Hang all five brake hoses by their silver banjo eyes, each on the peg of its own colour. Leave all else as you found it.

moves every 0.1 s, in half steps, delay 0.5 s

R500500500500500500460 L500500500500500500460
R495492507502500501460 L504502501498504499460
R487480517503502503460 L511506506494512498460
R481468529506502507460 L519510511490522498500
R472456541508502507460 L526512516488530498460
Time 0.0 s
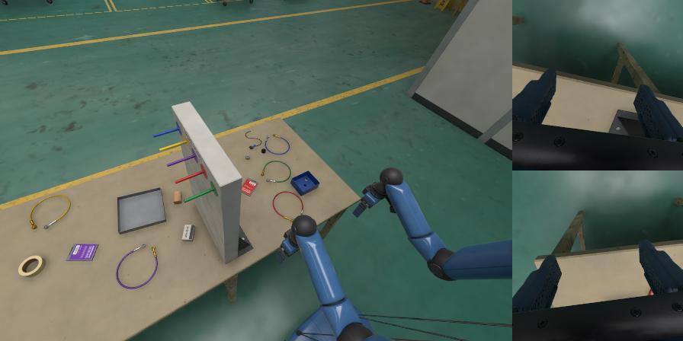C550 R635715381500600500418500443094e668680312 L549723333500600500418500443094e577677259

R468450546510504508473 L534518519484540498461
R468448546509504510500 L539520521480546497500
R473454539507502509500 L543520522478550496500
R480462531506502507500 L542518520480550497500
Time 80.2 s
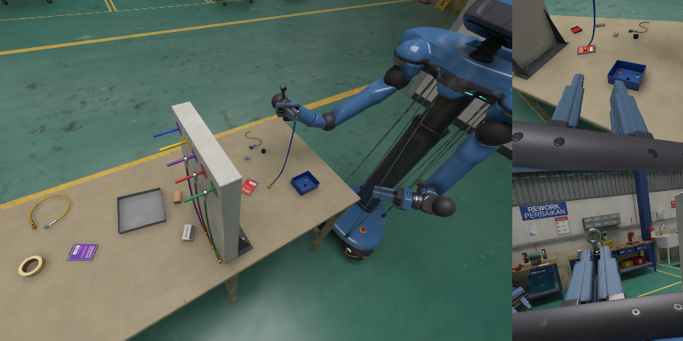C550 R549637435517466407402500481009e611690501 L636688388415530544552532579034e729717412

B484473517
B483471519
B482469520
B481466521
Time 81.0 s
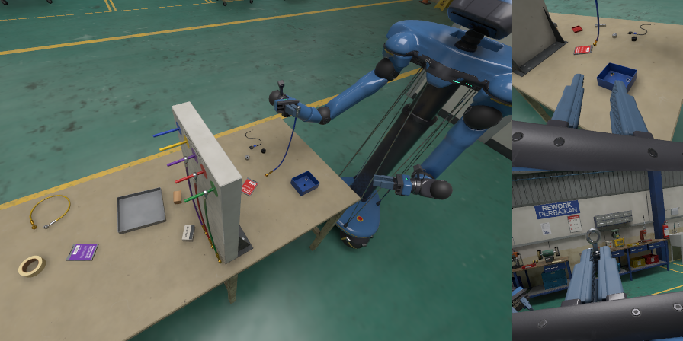C550 R551637443526466409404500472009e606690515 L642688404411530535544532584034e732717439

B477459526
B477458527
B476456528
B475455528
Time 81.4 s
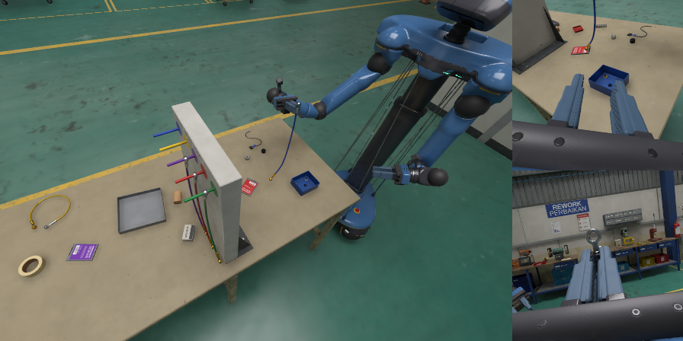C550 R551637449532466411406500466009e601690525 L645688417409530529538532587034e732717458

B474454529
B474453529
B473452530
B473452530
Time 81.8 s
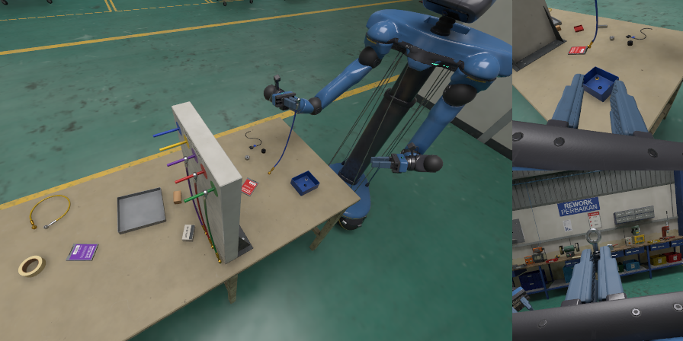C550 R552637456539466414409500458009e595690536 L648687432407530522531532590034e731717480

B473451531
B473451531
B473451531
B472450531
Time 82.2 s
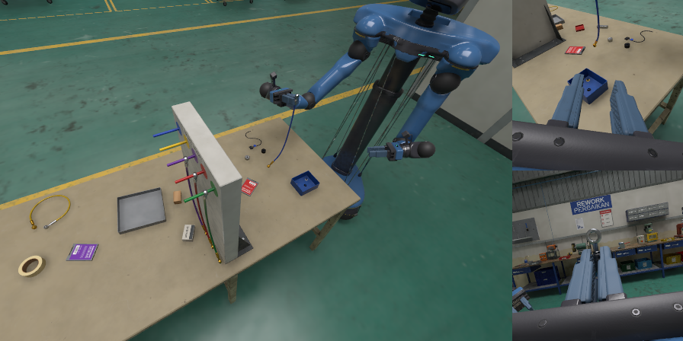C550 R552637464547466418413500450009e587690548 L649687449406530513523532592034e728717504

B472450532
B472450532
B473450531
B473450531
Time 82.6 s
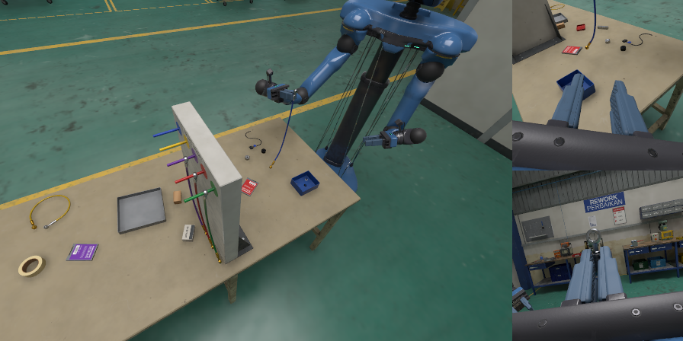C550 R550637472555466423419500442009e577690559 L649687466405530504514532594034e722717529

B473451531
B473452531
B473452530
B473452530
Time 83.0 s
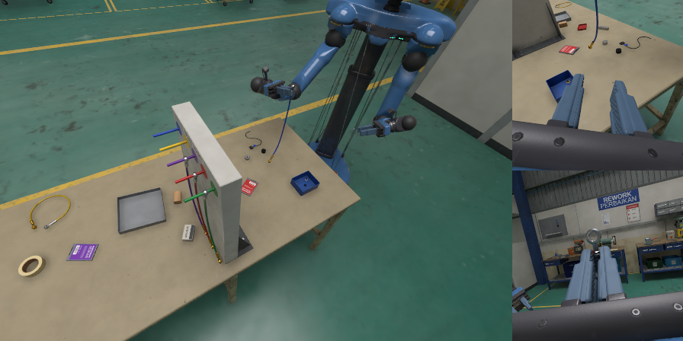C550 R548637481562466429425500434009e567690570 L647687484405530495505532595034e714717554

B474453529
B475454529
B475455528
B475457527
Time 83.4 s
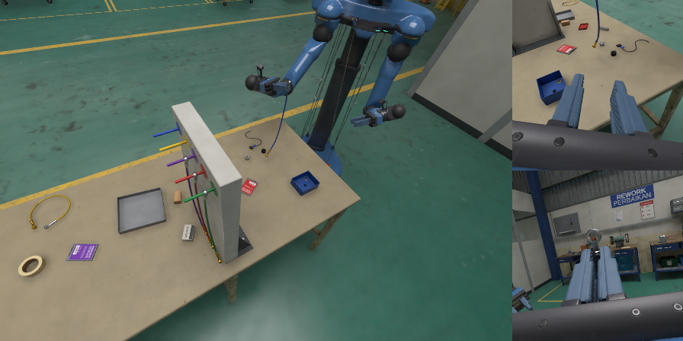C550 R545637488568466435431500427009e555690579 L643687501406530486496532595034e703717577

B476458527
B477459526
B478460525
B479462524
